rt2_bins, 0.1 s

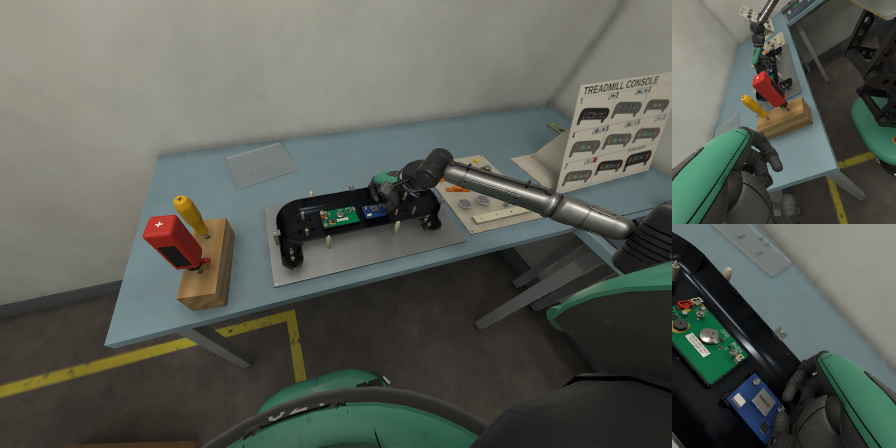R 530 -271 14, -2 0 -100, 96 27 -1, 6, tips 17 32 106, 18 61 108, 7 44 67, -10 41 59, -22 40 54. L 342 460 223, -1 0 -100, -26 97 0, 16, tips 17 -25 107, 17 -68 108, 6 -43 74, -10 -41 66, -21 -39 59. Base. Head -15 47. Camera 117 -20 515, 59 -18 -79, -25 -97 2

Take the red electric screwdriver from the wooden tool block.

0 128 128 129 128 128 128 240 128 128 128 128 128 128 128 128 130 128 128 128 128 128 129 128 128 128 128 128 128 214 128 128 128 128 128 128 128 128 128 128 128 128 128 128 128 128 128 128 128 128
